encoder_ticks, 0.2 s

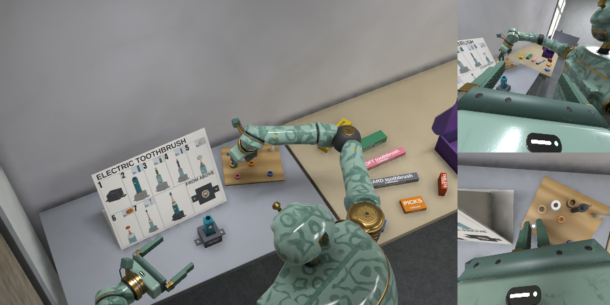R joints 103 51 -88 98 -137 91 26, 630 -284 115, 44 -4 -90, -7 -100 1, 12. L joints 48 50 3 117 163 -91 173, 409 203 343, -3 -100 -7, -100 3 2, 110. Torso joints 229. Base. Camera -254 666 1729, 44 -46 -77, -74 -67 -2
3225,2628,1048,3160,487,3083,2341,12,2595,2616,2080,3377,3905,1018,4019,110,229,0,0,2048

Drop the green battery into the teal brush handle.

3248,2602,1053,3222,490,3118,2345,0,2594,2616,2081,3377,3906,1018,4018,110,229,0,0,2048
